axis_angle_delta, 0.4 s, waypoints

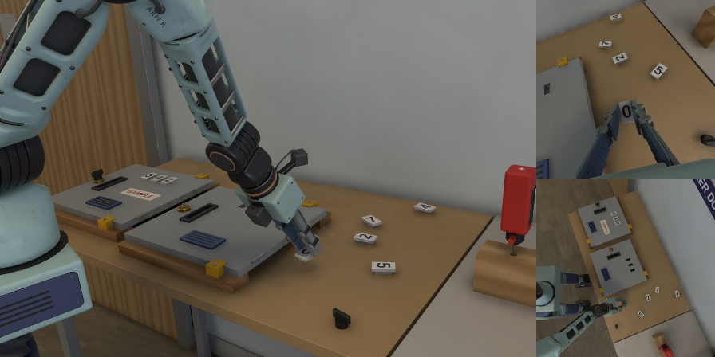R 502 -85 70, 54 10 -84, 19 -98 1, 25. Base. Camera -40 -797 533, 52 78 -34, 82 -57 -7

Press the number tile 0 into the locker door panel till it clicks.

position: 0.7 14.9 2.6; rotation: 0.07 0.01 1.00 4.4; gripper: 1.6
